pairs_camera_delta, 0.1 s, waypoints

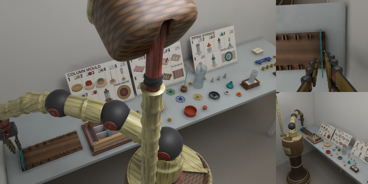R -661 302 1395, 0 72 69, -91 29 -31, 16. Base. Camera 1317, 0 -72 -69

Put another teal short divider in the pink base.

position x=-1 y=+30 z=+34 rotation rx=+0.1 ry=+0.2 rz=+0.0 | base forward=+0 left=+0 turn_left=+0.0
